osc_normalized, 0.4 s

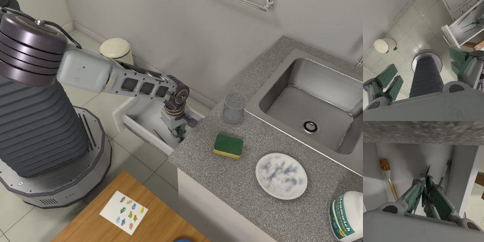R 531 -535 698, 1 -5 -100, -99 -13 -1, 4. L 502 -84 1150, 0 0 -100, 0 -100 0, 112. Camera 302 -1010 1500, 27 53 -81, 88 -47 -1

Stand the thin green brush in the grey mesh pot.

[0.007, 0.052, 0.507, -0.286, -0.076, 0.053, 1.00, -0.005, 0.001, 0.002, 0.000, 0.000, 0.000, -1.00]
